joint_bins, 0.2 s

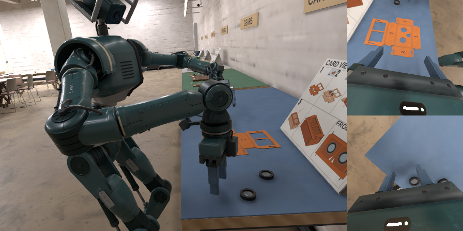R joints 41 61 -37 93 -111 98 -144, 454 -411 41, 1 1 -100, 28 96 1, 56. L joints 77 51 -90 103 -60 41 -57, 465 67 102, 7 -79 -60, -100 -5 -4, 110. Torso joints 395. Base. Camera 460 -893 357, -19 94 -29, 98 17 -9

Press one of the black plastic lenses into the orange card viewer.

144 113 122 104 119 130 114 130 128 128 128 128 128 128 128 255 128 128 128 128
